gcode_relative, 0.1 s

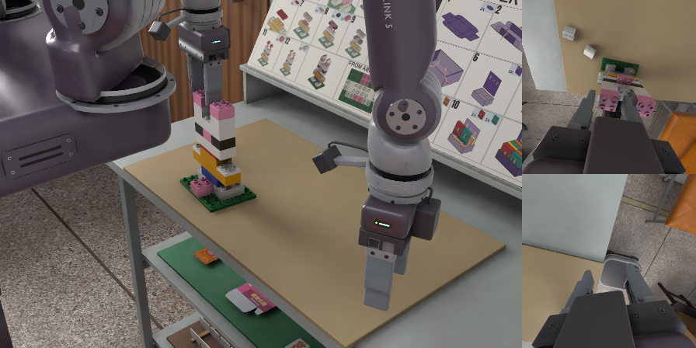R 252 -438 160, -1 1 -100, -90 -44 0, 60. L 357 90 196, -1 1 -100, -11 -99 -1, 48. Base. Camera -222 -811 639, 53 68 -50, 79 -62 -1

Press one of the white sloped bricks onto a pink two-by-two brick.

T2 G91 G1 X0.5 Y0.7 Z5.3
